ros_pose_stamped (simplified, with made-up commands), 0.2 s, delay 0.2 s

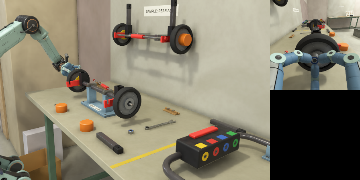R 473 -54 130, 0 -100 -8, -84 4 -54, 15, tips 0 -16 133, 13 8 133, -14 8 133. Base. Camera -113 -1438 422, 58 77 -25, 80 -59 2
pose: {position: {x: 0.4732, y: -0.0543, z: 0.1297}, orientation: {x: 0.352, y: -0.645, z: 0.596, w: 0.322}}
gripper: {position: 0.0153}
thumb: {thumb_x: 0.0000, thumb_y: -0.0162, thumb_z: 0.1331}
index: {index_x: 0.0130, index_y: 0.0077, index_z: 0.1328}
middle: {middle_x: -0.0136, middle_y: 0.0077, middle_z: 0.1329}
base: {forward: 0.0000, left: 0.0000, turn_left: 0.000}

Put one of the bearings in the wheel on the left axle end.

pose: {position: {x: 0.4656, y: -0.0583, z: 0.0994}, orientation: {x: 0.353, y: -0.614, z: 0.613, w: 0.351}}
gripper: {position: 0.0003}
thumb: {thumb_x: 0.0000, thumb_y: -0.0074, thumb_z: 0.1277}
index: {index_x: 0.0014, index_y: 0.0025, index_z: 0.1249}
middle: {middle_x: -0.0014, middle_y: 0.0008, middle_z: 0.1239}
